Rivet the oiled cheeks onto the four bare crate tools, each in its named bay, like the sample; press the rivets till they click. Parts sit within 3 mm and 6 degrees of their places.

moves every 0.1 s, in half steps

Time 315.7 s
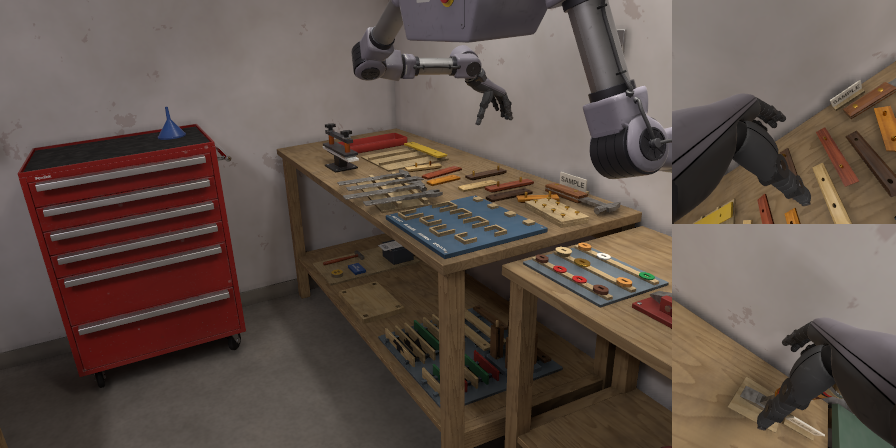C521 R718609505500600500592500539096t515488623i526605624m505606625r484606622l460602603e618562476 L621592698500600500408500461096t515512623i526395624m505394625r484394622l460398603e522534661

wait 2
Lr501511501l500502501
Lr504542494l505524507
Lr505563467l511553495
Lr503551447l512560467
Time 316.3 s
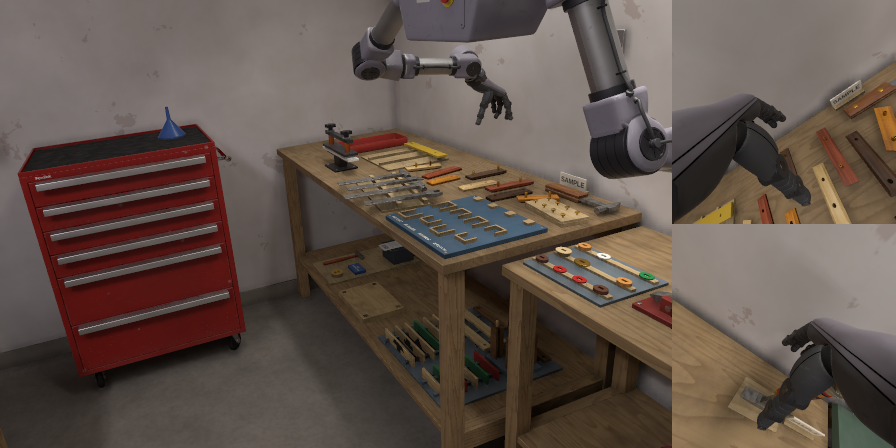C521 R718609505500600500592500539096t515488623i526605624m505606625r484606622l460602603e618562476 L621592698500600500408500461096t515512623i526395624m505394625r488437614l466425610e522534661

Lr501522457l507538454
Lr500504479l502511466
Lr500501493l499499485
Lr500500495l500499493
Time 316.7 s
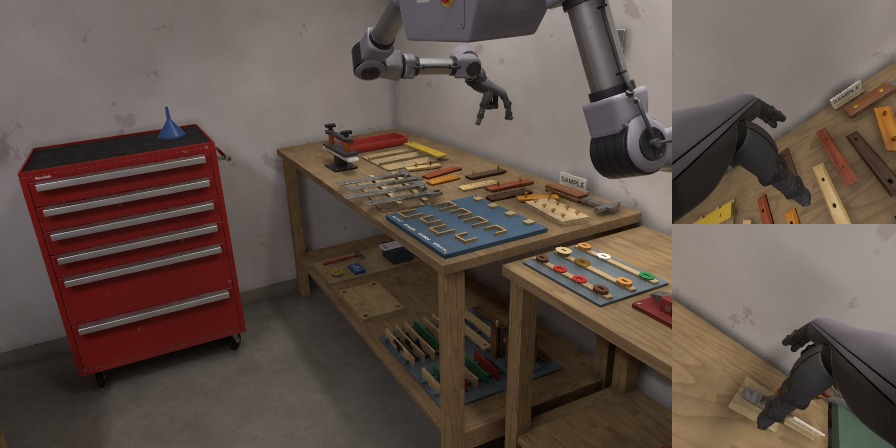C521 R718609505500600500592500539096t515488623i526605624m505606625r484606622l460602603e618562476 L621592698500600500408500461096t515512623i526395624m505394625r489461570l473463564e522534661

R500484513503498496500 L496500500500506500500t500497501i500503501m500504500
R500460533508496489500 L488500499500516500500t500493501i499507501m500507500
R499440549513492485500 L479500499500526500500t500490501i499510501m500510500
R497426554514492482500 L471502496500532500500t500489501i499510500m500511500
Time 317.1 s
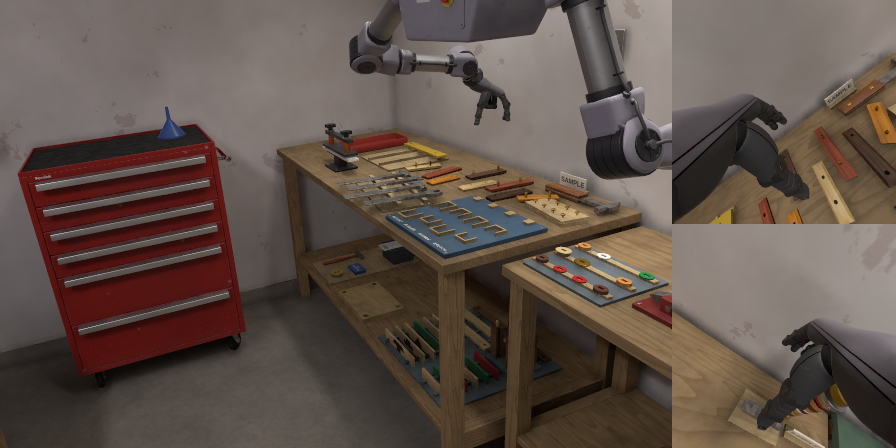C521 R719602511506600505591492541096t515488623i526605624m505606625r484606622l460602603e616562476 L618592698500600500404500471089t515505624i525402626m505401625r489460566l473462559e519529664

R494414558515492480500 L467502496500538500500t500490500i499510500m500511500
R489414556515492480500 L468500497500538500500t500489500i499510500m500511500
R485410553515490480500 L468500497498538501500t500489500i499510500m500511500
R483408548515492480500 L470502497498538501500t500489500i499510500m500511500
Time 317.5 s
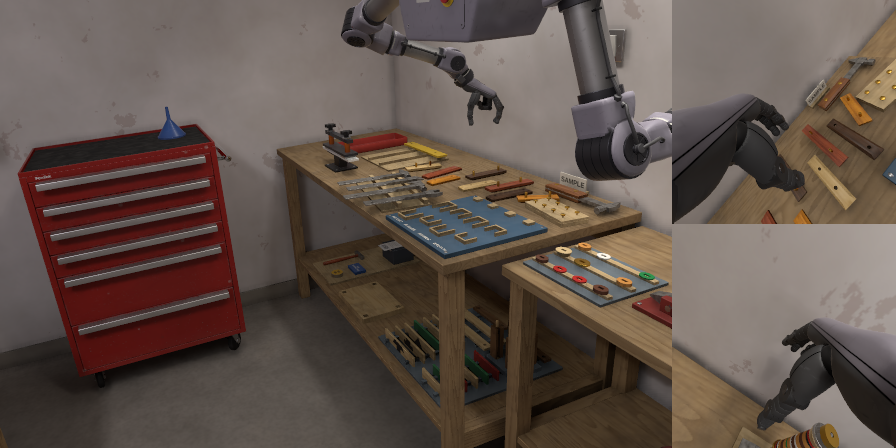C521 R717584523520597516586475545096t515488623i526605624m505606625r484606622l460602603e613563479 L612592697500600501400500498062t515492625i524415626m505415625r489460566l473462559e517510674

R479404545517492479500 L467502496498540501500t500490500i499510500m500506500
R475406541518492481500 L468502497500538500500t500488499i500505499m500506499r500500499l500500499
R472406535517492479500 L468502497500538500500t500502500i500501500m500501500r500500499l500501500
R470410530515494480500 L469502495498538501500t500502500i500501500m500503500r500500499l500500501
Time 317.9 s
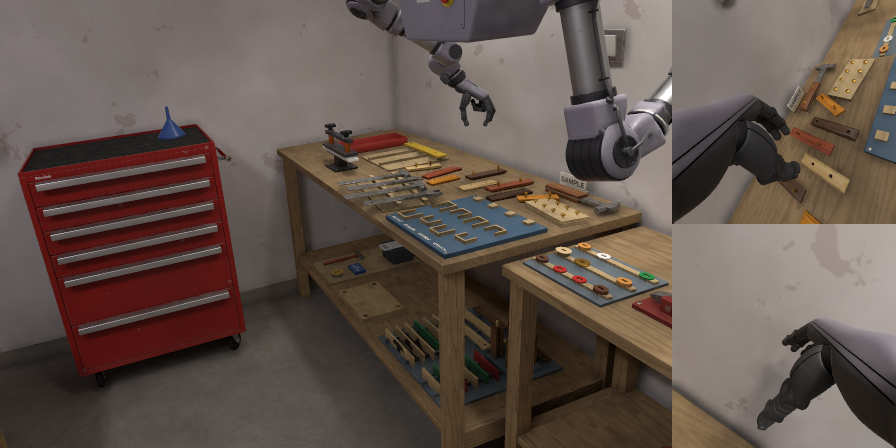C521 R713563532533590528578457546096t515488623i526605624m505606625r484606622l460602603e609564481 L605593696500600501403500525043t515481624i523423625m505423625r489460566l473462559e524493681

R468416526514494482500 L468500493498540501500t500499500m500501500r500500501l500500501
R472424520513494485500 L468498493497540499500t501478496i499510498m500509498r500500499l500499498
R479446512510496489500 L469500495498540501500t500499500i500501500m500501500r500500501l500500499
R489478505 L469500495498538501500t500504500
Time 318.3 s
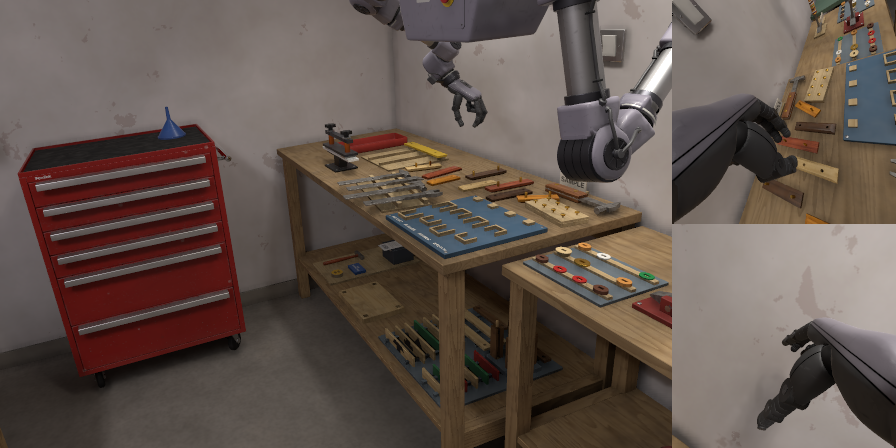C521 R707548537542583537571445544096t515488623i526605624m505606625r484606622l460602603e607565483 L599593695500600500414500552028t516472623i523429625m505428624r489460565l473462558e525492682

L467502496500540500500r500500501l500500501
L468500497500538500500l500500501
L471502496500534500500
L478502495499526503500
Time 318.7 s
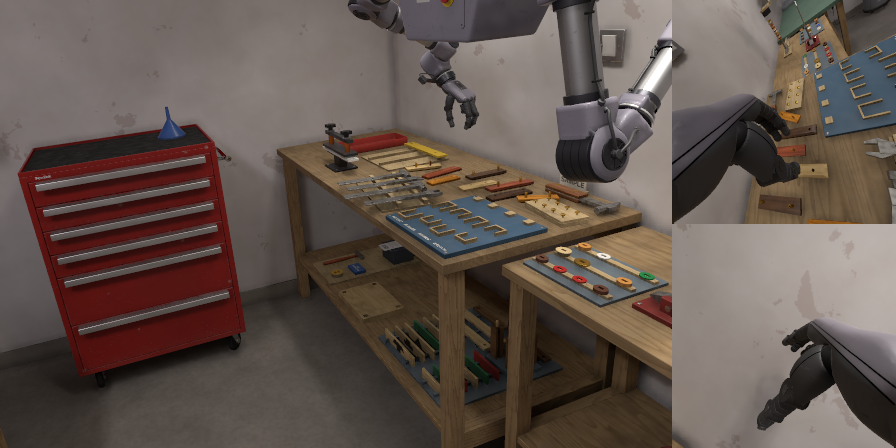C521 R707547537542583537570444544096t515488623i526605624m505606625r484606622l460602603e607565483 L592593694501600500431501573042t515482624i523425626m505425625r489460566l473462559e524495681

L486500498499516503500
L493500499500508500500
L498500501
hold
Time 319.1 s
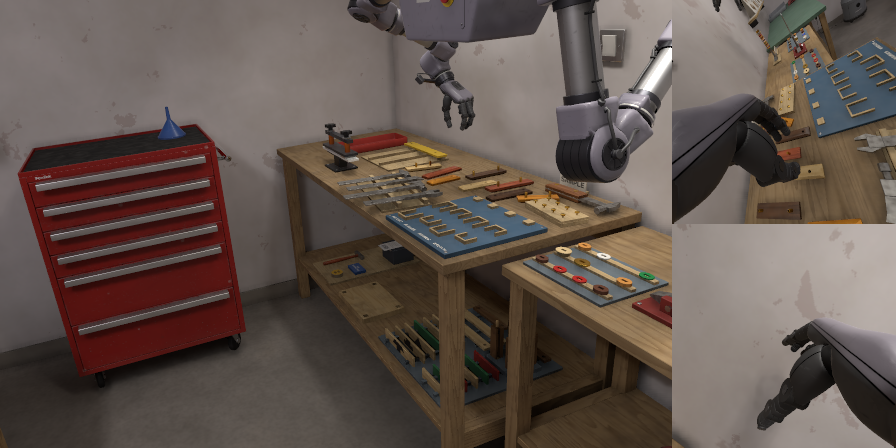C521 R707547537542583537571444544096t515488623i526605624m505606625r484606622l460602603e607565483 L590593694500600500437500578042t515482624i523425626m505425625r489460566l473462560e523496681

hold
B499502499
B496506496
B491513491
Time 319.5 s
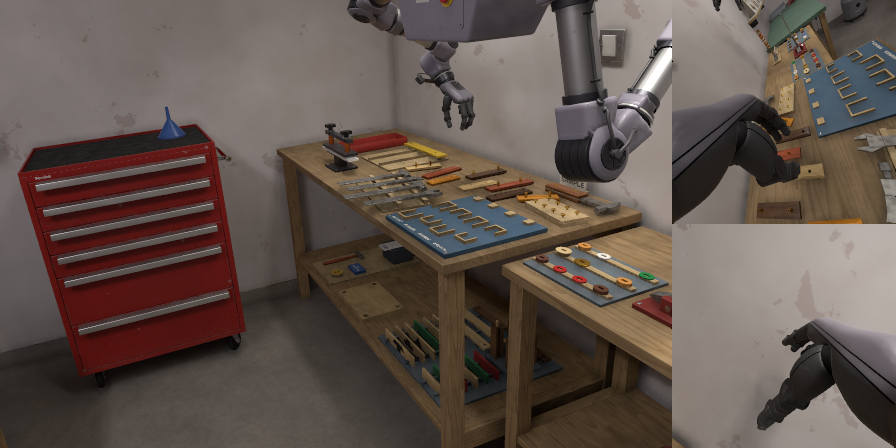C521 R706547537543583537571444543096t515488623i526605624m505606625r484606622l460602603e605565484 L590593695500600500437500578042t515482624i523425626m505425625r489460566l473462560e523496682

B486520486
B481528481
B478534478
B475539474
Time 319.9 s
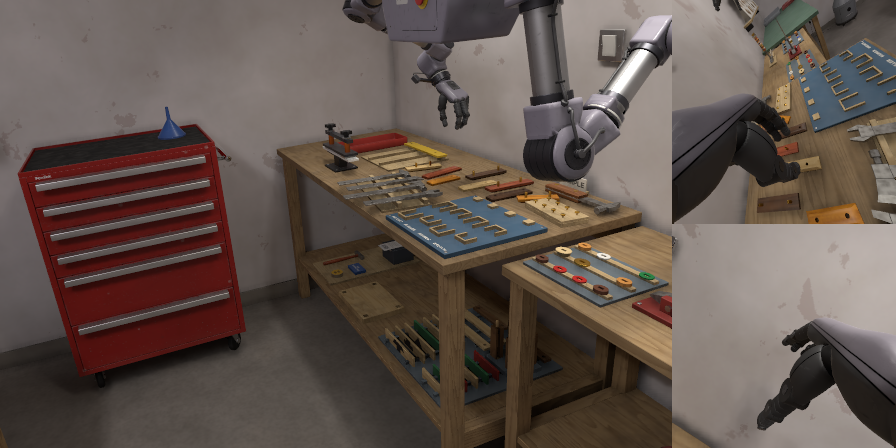C521 R694547537544583535573444540096t515488623i526605624m505606625r484606622l460602603e591565489 L587593700500600500441500581042t515482624i523425626m505425625r489460566l473462560e519496691

B471544471
B468549467
B466553465
B464556462
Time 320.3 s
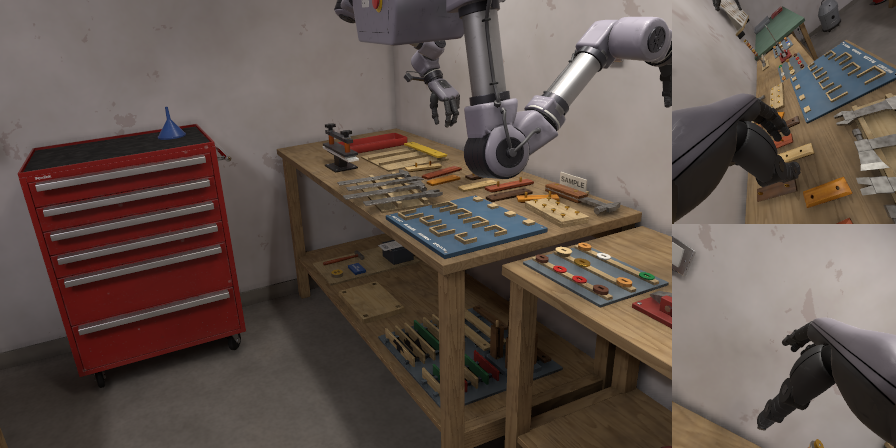C521 R674547540547583531576444533096t515488623i526605624m505606625r484606622l460602603e567565501 L582593712500600500449500586042t515482624i523425626m505425625r489460566l473462560e513497708

R501500502 B461560459
B461560459
B460563458
B461562459
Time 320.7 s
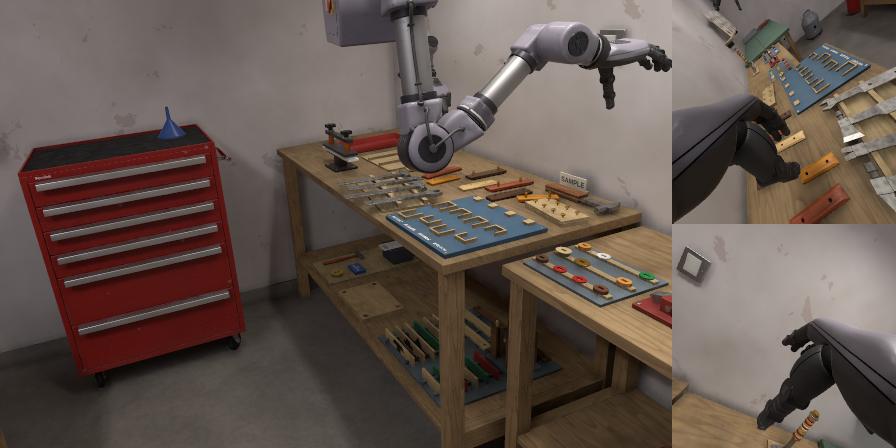C521 R647547545551583525580444523096t515488623i526605624m505606625r484606622l460602603e536565519 L576593727500600500460500592042t515482624i523425626m505425625r489460566l473462560e508497732

B461562459
B462560460
B462559460
B464555463
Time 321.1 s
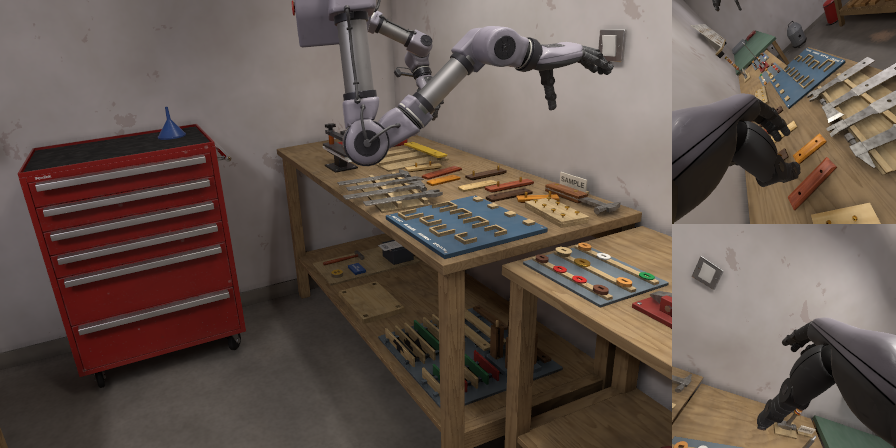C521 R622547554553583519582444514096t515488623i526605624m505606625r484606622l460602603e509565541 L573593743500600500471500596042t515482624i523425626m505425625r489460566l473462560e506497756

B467551466
B470547469
B472543471
B475537475
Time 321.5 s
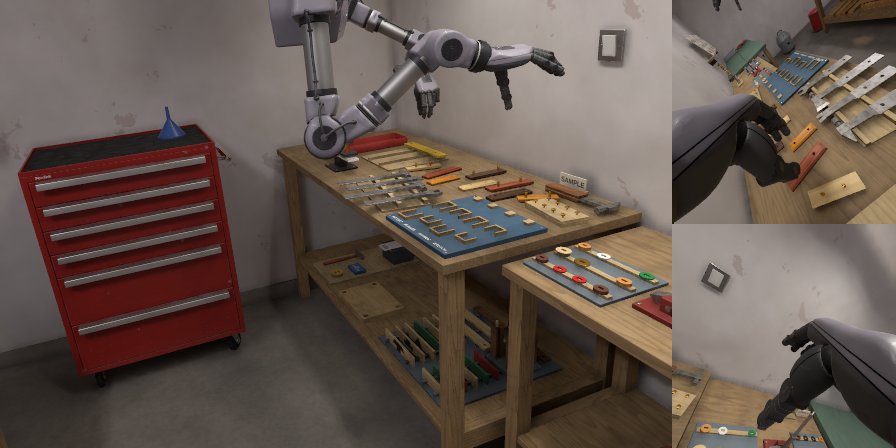C521 R603547563555583513583444506096t515488623i526605624m505606625r484606622l460602603e489565561 L572593756500600500480500598042t515482624i523425626m505425625r489460566l473462560e506497774

B479531479
B484525483
B488518487
B493511492
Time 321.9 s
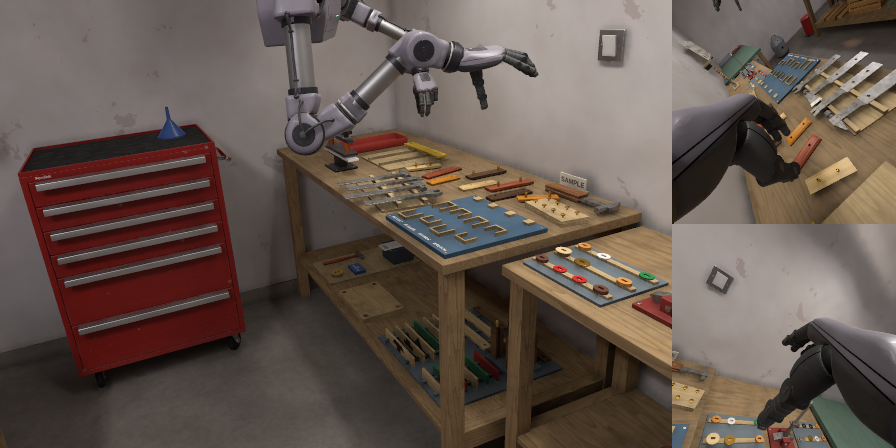C521 R592547568555583510583444502096t515488623i526605624m505606625r484606622l460602603e479565573 L572593763500600500485500599042t515482624i523425626m505425625r489460566l473462560e507496785

hold
hold
hold
hold
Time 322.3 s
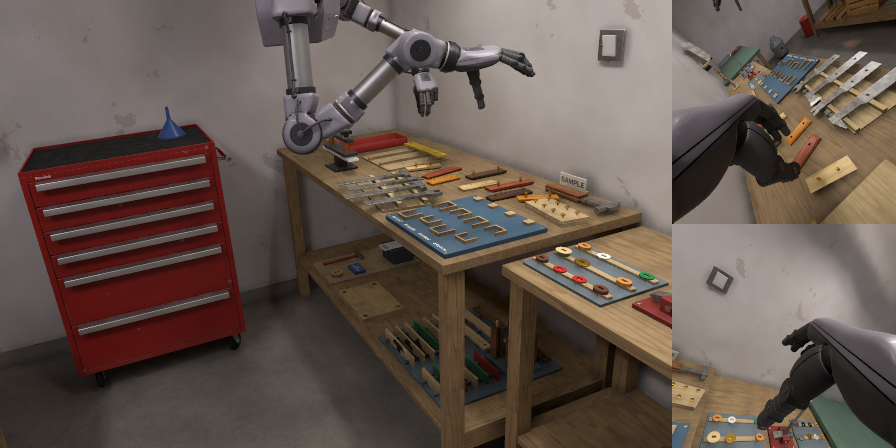C521 R592547568555583510583444501096t515488623i526605624m505606625r484606622l460602603e478565574 L572593763500600500486500599042t515482624i523425626m505425625r489460566l473462560e508496786

hold
hold
hold
R500508500e500508500 L500508500e500508500
R500520500e500520500 L500520500e500520500
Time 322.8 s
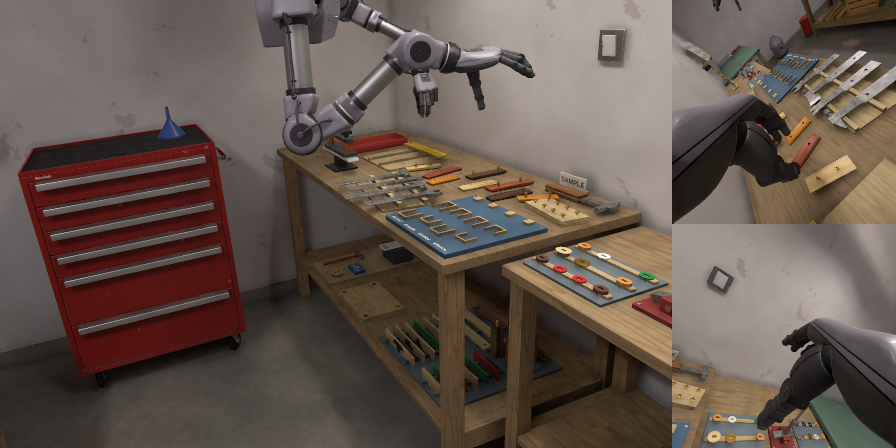C521 R592548569555583510583444501096t515488623i526605624m505606625r484606622l460602603e478566574 L572594763500600500486500599042t515482624i523425626m505425625r489460566l473462560e508497786

R500534500e500534500 L500534500e500534500
R500546500e496542502 L500546500e495554498
R500554500e495544503 L500554500e489570496
R500548500e496542502 L500548500e494558496
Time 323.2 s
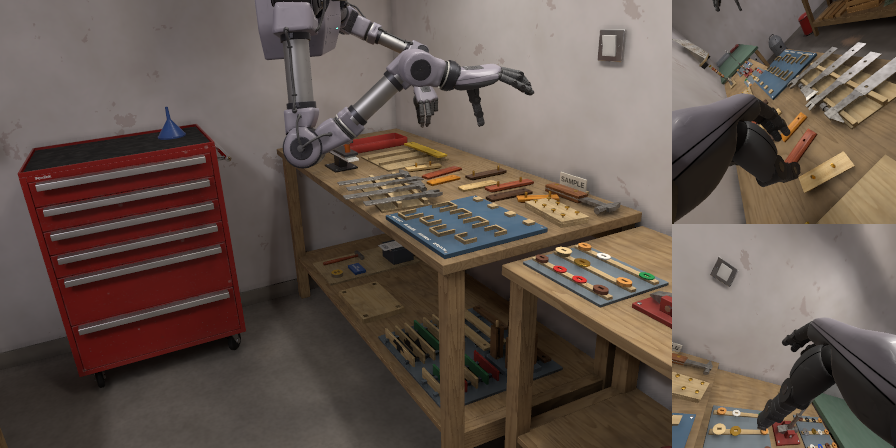C521 R591558569555583510583444501096t515488623i526605624m505606625r484606622l460602603e477573574 L572604763500600500486500599042t515482624i523425626m505425625r489460566l473462560e506508785

R500542500e498542501 L502544499e497546499
R500540500e500542500 L502540499e501540502
R500540500e500542500 L499540498e500540500
R500542500e500542500 L500542500e500540500
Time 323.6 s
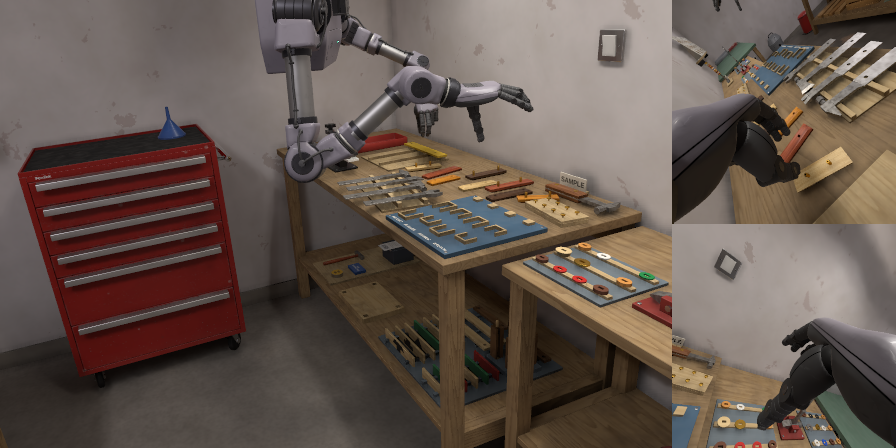C521 R591567569555583510583444501096t515488623i526605624m505606625r484606622l460602603e477582574 L572613763500600500486500599042t515482624i523425626m505425625r489460566l473462560e506517785

R500542500e500542500 L500542500e500542500
R500542500e500542500 L500542500e500544500
R500540500e502542499 L500540500e500540500
R500540500e502542499 L500542500e500540500
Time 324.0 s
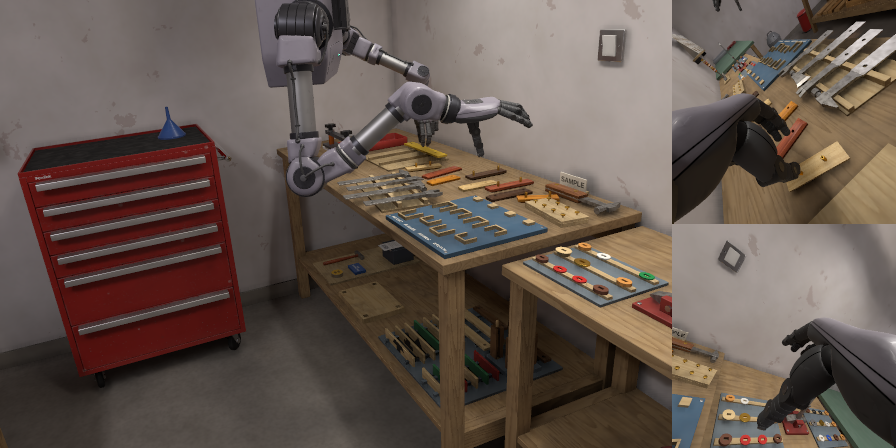C521 R591576569555583510583444501096t515488623i526605624m505606625r484606622l460602603e477591575 L572622763500600500486500599042t515482624i523425626m505425625r489460566l473462560e506526785

R500536500e504542498 L500536500e505530502
R500526500e507540497 L500526500e513510505
Re507522497 L501512502e511496504
L501502502
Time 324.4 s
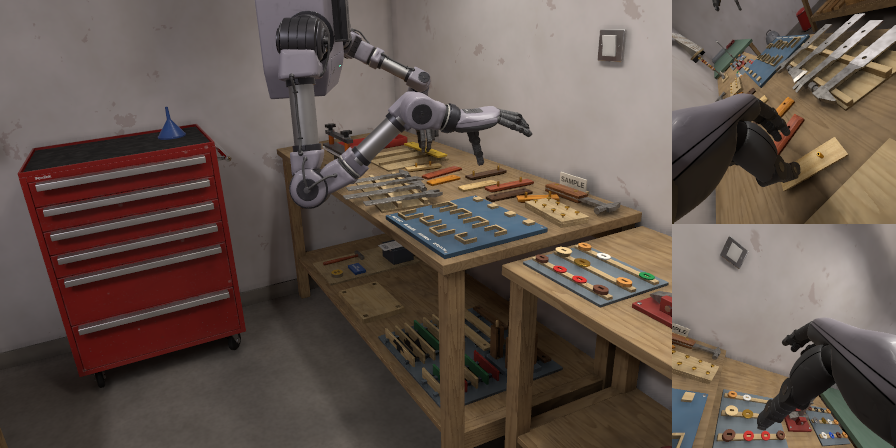C521 R592580569556583510583444501096t515488623i526605624m505606625r484606622l460602603e478599574 L572626763500600500486500599042t515482624i523425626m505425625r489460566l473462560e508529786

hold
hold
hold
R500502500 L499514503
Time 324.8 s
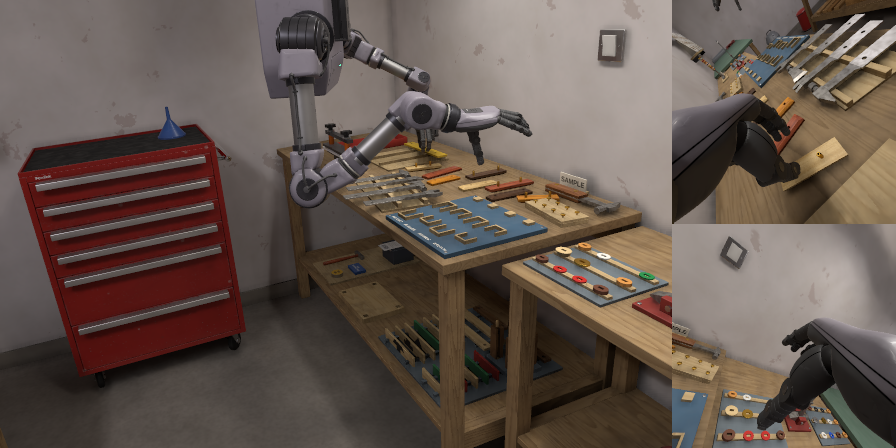C521 R592580569555583510583444501096t515488623i526605624m505606625r484606622l460602603e478598574 L572626763500600500486500599042t515482624i523425626m505425625r489460566l473462560e508529786

L498526505
L497532504
L498528501
L500516500
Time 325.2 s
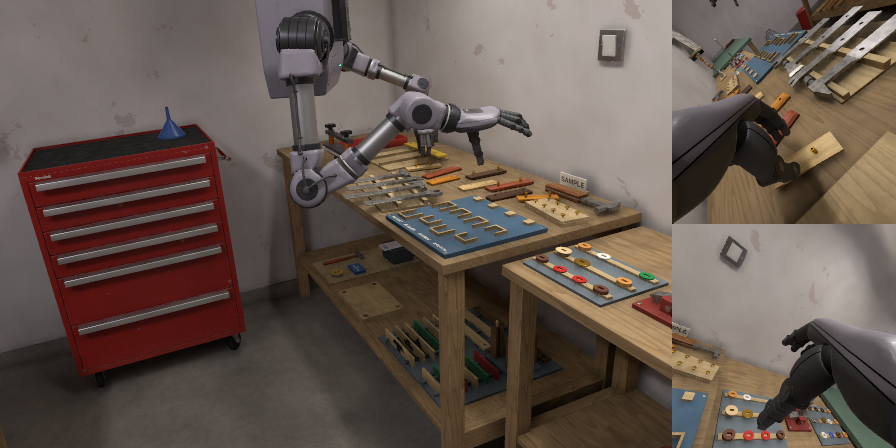C521 R591580569555583510583444501096t515488623i526605624m505606625r484606622l460602603e478598574 L572632764500600499486501599042t515482624i523425626m505425625r489460566l473462560e504540784

L500506500
hold
L500500500500498500500
hold
